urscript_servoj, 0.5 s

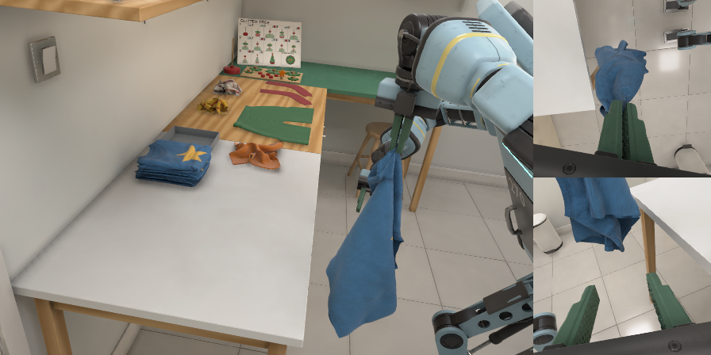R joints 85 66 -85 122 117 -21 -60, 426 -127 68, 21 87 -45, 97 -22 1, 52. L joints 155 28 -94 96 122 -99 139, 451 111 371, -1 1 -100, -94 34 1, 3. Torso joints 371. Base. Camera 622 887 691, 9 -87 -49, -99 -15 9
servoj([1.4903, 1.1506, -1.4858, 2.1209, 2.0337, -0.3600, -1.0460]) # right
rq_move(134) # right
servoj([2.6968, 0.4920, -1.6421, 1.6816, 2.1348, -1.7332, 2.4346]) # left
rq_move(248) # left
set_torso([0.371])
set_base([0.000, 0.000, 0.0000])

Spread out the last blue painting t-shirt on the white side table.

servoj([1.3898, 1.1352, -1.4435, 2.2293, 1.4999, -0.2127, -0.5201]) # right
servoj([2.7055, 0.4911, -1.6561, 1.6816, 2.1417, -1.7246, 2.5133]) # left
rq_move(241) # left
set_torso([0.372])
set_base([0.000, 0.000, -0.0001])
